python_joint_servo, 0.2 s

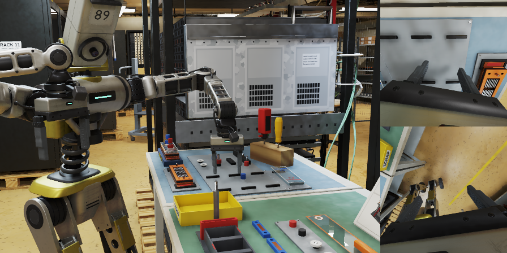R joints -8 104 32 134 -63 96 -129, 273 -297 231, 0 0 -100, 0 -100 0, 110. L joints 103 54 -118 107 -88 72 -11, 423 257 52, 0 1 -100, -88 -47 -1, 72. Torso joints 431. Base. Camera 952 -867 424, -51 84 -17, 86 51 -2
right.servo_j([-0.147, 1.821, 0.564, 2.346, -1.105, 1.676, -2.250])
right.gripper.move(0.110)
left.servo_j([1.795, 0.950, -2.056, 1.875, -1.543, 1.254, -0.188])
left.gripper.move(0.072)
torso.move(0.431)
base.move(0.000, 0.000, 0.000)

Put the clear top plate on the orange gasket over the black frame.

right.servo_j([-0.148, 1.823, 0.564, 2.345, -1.105, 1.675, -2.250])
left.servo_j([1.785, 0.947, -2.040, 1.760, -1.510, 1.267, -0.277])
